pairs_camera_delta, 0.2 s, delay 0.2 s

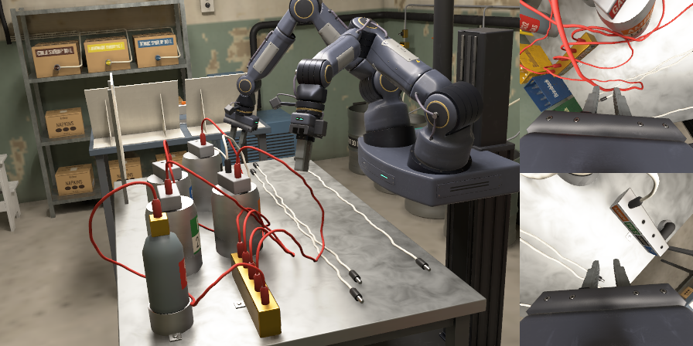R -83 -95 1965, -21 90 39, -86 -36 36, 25. L 100 -16 1360, -13 99 1, 41 4 91, 25. Base. Camera 1447, -7 -95 -31

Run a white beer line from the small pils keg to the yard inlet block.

R: position x=+39 y=+6 z=+9 rotation rx=+11.9 ry=-7.8 rz=-8.8 | L: position x=+31 y=+56 z=-42 rotation rx=-6.3 ry=+14.3 rz=-8.9 | base forward=+0 left=+0 turn_left=+0.0
